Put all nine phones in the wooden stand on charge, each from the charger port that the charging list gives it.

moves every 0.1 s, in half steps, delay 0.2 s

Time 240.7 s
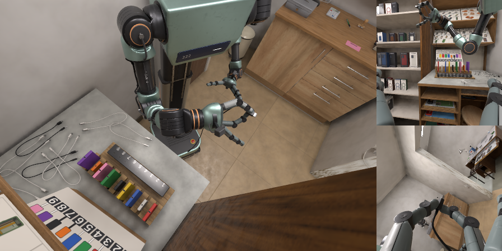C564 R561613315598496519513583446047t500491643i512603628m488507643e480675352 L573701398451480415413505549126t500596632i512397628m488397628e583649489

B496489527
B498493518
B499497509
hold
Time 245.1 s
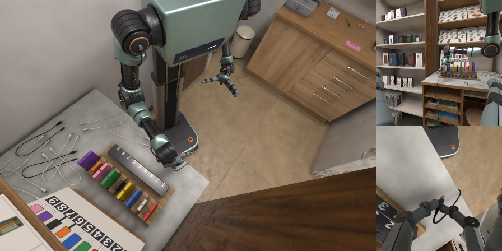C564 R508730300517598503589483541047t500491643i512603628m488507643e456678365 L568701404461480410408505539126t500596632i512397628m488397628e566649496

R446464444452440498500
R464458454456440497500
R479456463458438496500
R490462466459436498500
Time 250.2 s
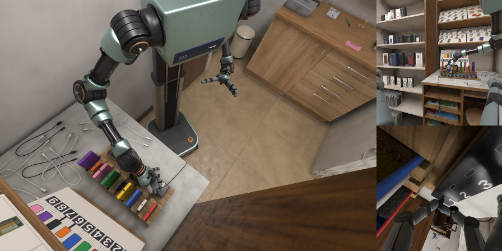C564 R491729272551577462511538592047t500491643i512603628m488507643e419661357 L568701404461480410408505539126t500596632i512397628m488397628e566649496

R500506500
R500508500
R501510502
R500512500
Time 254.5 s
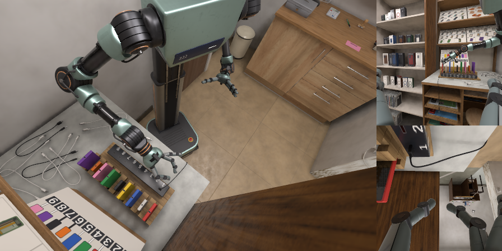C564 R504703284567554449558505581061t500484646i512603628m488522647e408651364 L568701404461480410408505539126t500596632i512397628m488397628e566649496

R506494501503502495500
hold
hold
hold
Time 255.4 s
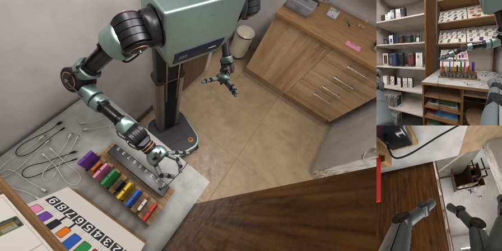C564 R509697284570546446566486574061t500484645i512603628m488521647e409653366 L568701404460480410408505539126t500596632i512397628m488397628e566649496

B507517459
B508521451
B510524442
B511526436
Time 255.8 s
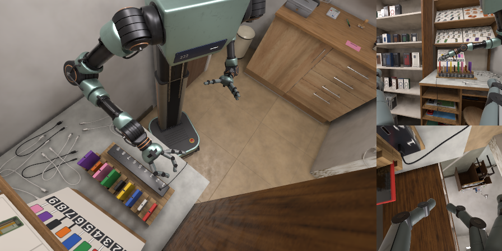C564 R502697285565546440572486568061t500484645i512603628m488521647e411653376 L571701399453480414412505547126t500596632i512397628m488397628e578649491

B512528429
B512530426
B513531423
B514533420
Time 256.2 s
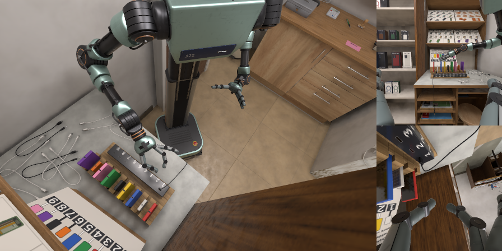C564 R492697290554546430582486555061t500484645i512603628m488521647e417653398 L578701391439480423421505561126t500596632i512397628m488397628e604649478

B514532421
B514531423
B513530426
B512528430
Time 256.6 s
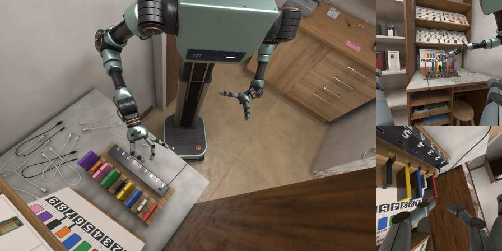C564 R476696301534546418594486531061t500484645i512603628m488521647e430653422 L586701376421480442440505580126t500596632i512397628m488397628e631649456

B511525436
B510523443
B508520451
B506516462
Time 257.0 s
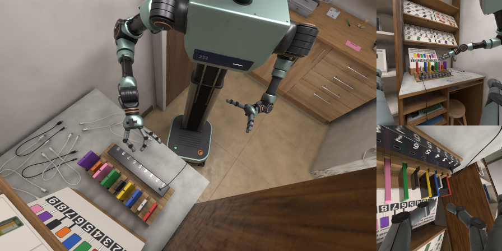C564 R466697312516546413598486511061t500484645i512603628m488521647e446653440 L589701361411480460458505591126t500596632i512397628m488397628e649649431

B504512471
B502507482
B501503491
hold
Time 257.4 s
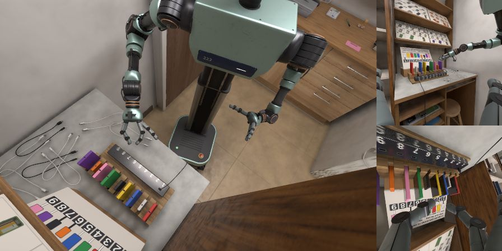C564 R461697319505546412599486498061t500484645i512603628m488521647e457653449 L590701353406480471470505595126t500596632i512397628m488397628e658649415

hold
hold
hold
hold
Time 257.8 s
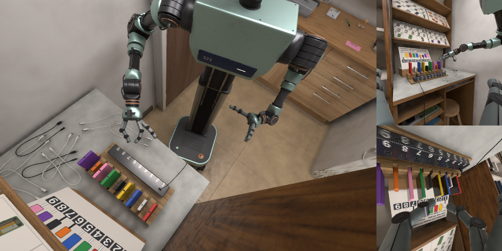C564 R460697320504546411599486497061t500484645i512603628m488521647e459653450 L589701353406480473471505596126t500596632i512397628m488397628e659649413

R490508503504510489500
R475520508509520477500
R462530514513532466500
R450536515512542459500
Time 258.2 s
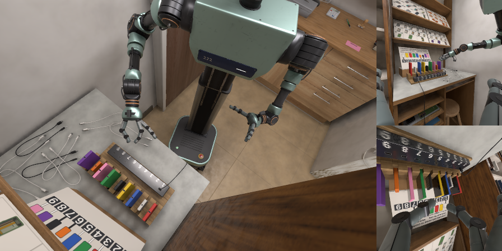C564 R460697320503547412599485496061t500484645i512603628m488521647e458653450 L589701352406480473471505596126t500596632i512397628m488397628e659649413

R446536516510546455500
R446534516509550454500
R447534518504552455500
R447534518501554455500
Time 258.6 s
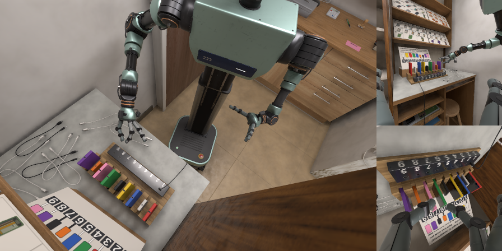C564 R449705324493555417583457465061t500484645i512603628m488521647e456652449 L589701353406480473471505596126t500596632i512397628m488397628e659649413

R450530518500554456500
R450530521498556457500
R453528521495556460500
R454528523492558460500
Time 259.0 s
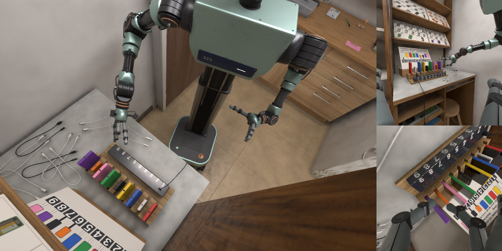C564 R437712328481561423544435438061t500484645i512603628m488521647e455652448 L589701352406480473471505596126t500596632i512397628m488397628e659649413

R457524523491556461500
R455522524488556461500
R455520524485558463500
R455518524486558465500
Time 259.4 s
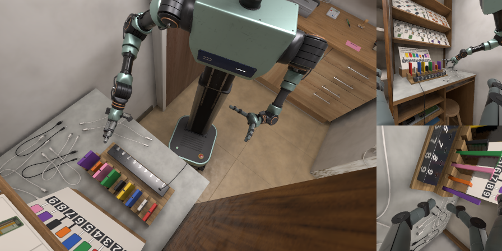C564 R426719334469565430495426433061t500484645i512603628m488521647e455652447 L589701352406480473471505596126t500596632i512397628m488397628e659649413

R455518527483560464500
R456516526482558468500
R456516529480560470500
R456514529477560472500
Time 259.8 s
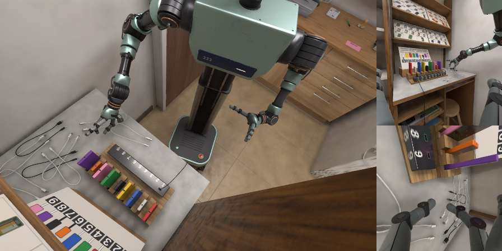C564 R417723339460567437454426450061t500484645i512603628m488521647e454652447 L589701353406480473471505596126t500596632i512397628m488397628e659649413

R453514528474560472500
R455512527474558475500
R453512528471558477500
R455514527469558479500
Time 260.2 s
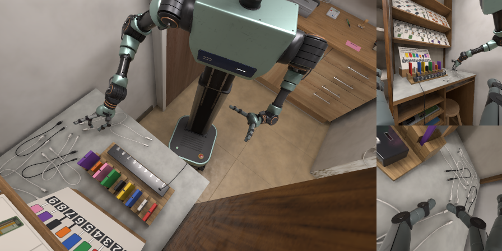C564 R405727346448568448422437496061t500484645i512603628m488521647e454653446 L589701352406480473471505596126t500596632i512397628m488397628e659649413

R455518527469558482500
R456522526470554483500
R467528517477538488500
R480530507486524493500
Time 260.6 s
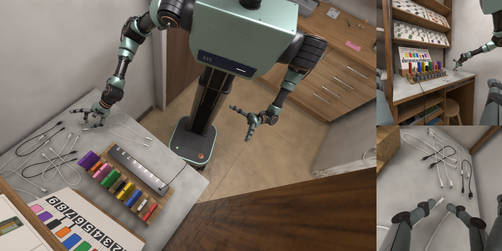C564 R395730352438566458422455543061t500484645i512603628m488521647e455655443 L589701353406480473471505596126t500596632i512397628m488397628e659649413

R493520504495512497500
hold
hold
hold
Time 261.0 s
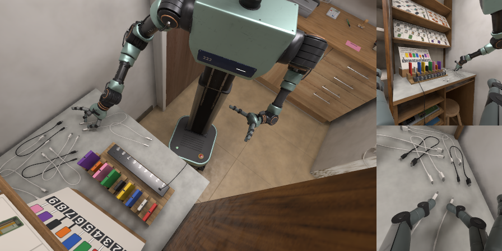C564 R389736355434566463431466564061t500484645i512603628m488521647e457659440 L589701352406480473471505596126t500596632i512397628m488397628e659649413

Rt500503500m500498500
hold
hold
hold
hold
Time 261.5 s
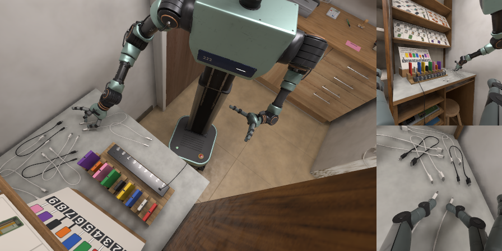C564 R390736355434566463431466563058t500486645i512603628m488520647e457659440 L589701353406480473471505596126t500596632i512397628m488397628e659649413

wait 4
R496504485
R491510474503498500500
R491512474504496499500
R495514481
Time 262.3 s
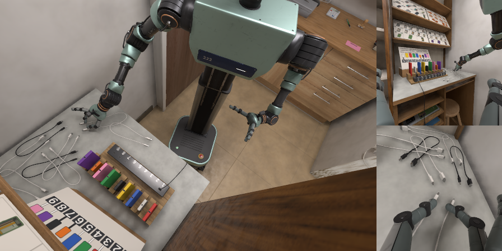C564 R389737353434566463430466563057t500487645i512603628m488519647e458660438 L589701353406480473471505596126t500596632i512397628m488397628e659649413

R495518491
R496518498
R498514501
R498510504
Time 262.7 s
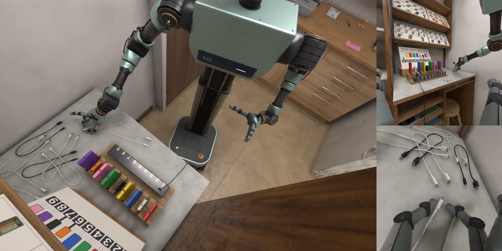C564 R387741350435567463429465562057t500487645i512603628m488519647e459663433 L589701352406480473471505596126t500596632i512397628m488397628e659649413

hold
hold
hold
hold
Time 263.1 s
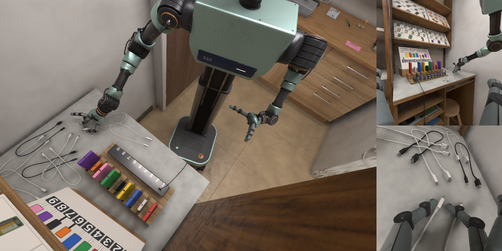C564 R387743350435567463429465562057t500487645i512603628m488519647e460664431 L589701352406480473471505596126t500596632i512397628m488397628e659649413

Rm500497500
Rm500486497
Rm500486497
Rm500487497
hold
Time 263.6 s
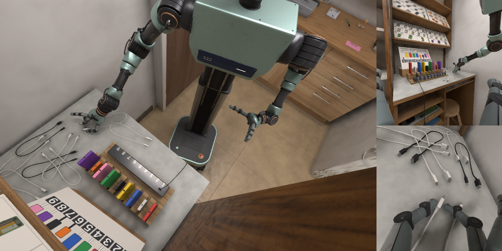C564 R387743350435567463429465562053t500487645i512603628m488512646e460664431 L589701352406480473471505596126t500596632i512397628m488397628e659649413

Rt500501500m500491497
Rt500503499m500489495
Rt500505498m500487494
Rt500509495m500487493
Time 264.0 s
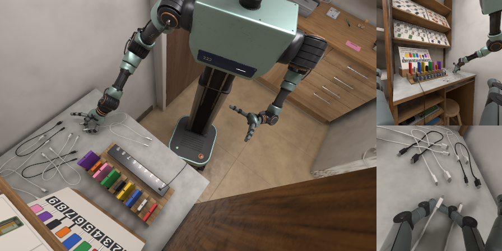C564 R387742350435567463429465562051t500486646i512603628m488505644e460664431 L589701352406480473471505596126t500596632i512397628m488397628e659649413

Rt500511494m500486492
Rt500513493m500486491
hold
Rt500501500m500492494
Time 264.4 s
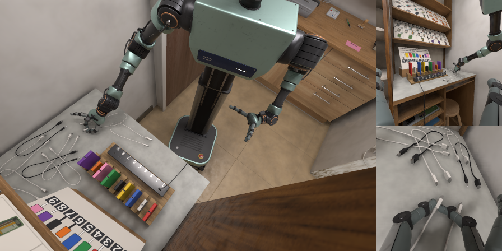C564 R387743350435567463429465562049t500487645i512603628m488503644e460664431 L589701352406480473471505596126t500596632i512397628m488397628e659649413

Rt500504500m500487492
Rt500507498
Rt500513495m500488493
Rt500516493
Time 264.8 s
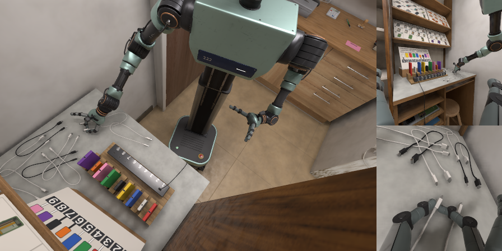C564 R387743350435567463429465562050t500486646i512603628m488503642e460664431 L589701352406480473471505596126t500596632i512397628m488397628e659649413

Rt500517492
hold
hold
hold
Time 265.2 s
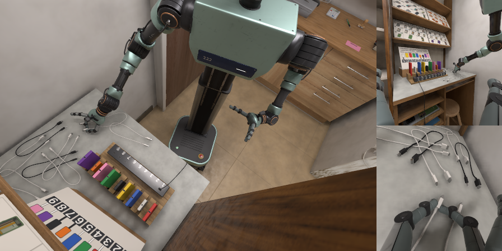C564 R387743350435567463429465562048t500489645i512603628m488505643e460664431 L589701352406480473471505596126t500596632i512397628m488397628e659649413

hold
R496476501
R489448499503502500500
R484420490508506494500
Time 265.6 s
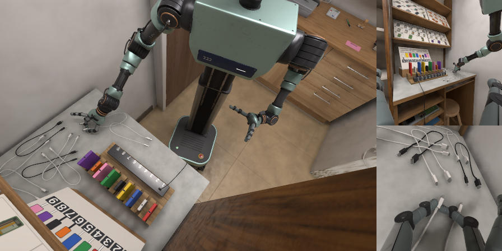C564 R387743350435567463429465562047t500490645i512603628m488505643e460664431 L589701352406480473471505596126t500596632i512397628m488397628e659649413

R486400480516506484500
R500396472525500474500
R513400466533494465500
R520398468535484461500
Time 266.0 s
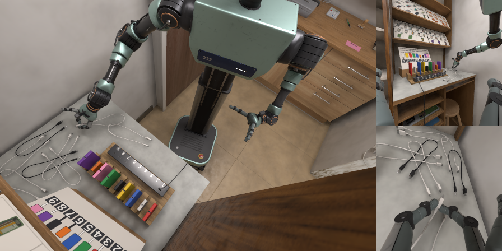C564 R384724348440574471429466561047t500490645i512603628m488505643e450656434 L589701353406480473471505596126t500596632i512397628m488397628e659649413

R525386471534478456500
R520380483526476460500
R509374492520478465500
R497372503515482472500
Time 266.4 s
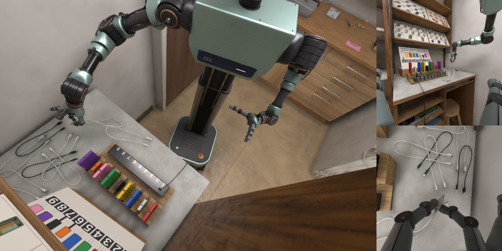C564 R389702342467593486414476544047t500490645i512603628m488505643e435643426 L589701352406480473471505596126t500596632i512397628m488397628e659649413

R489374509511486478500
R487376516506492482500
R487378519504496483500
R491376520500498484500
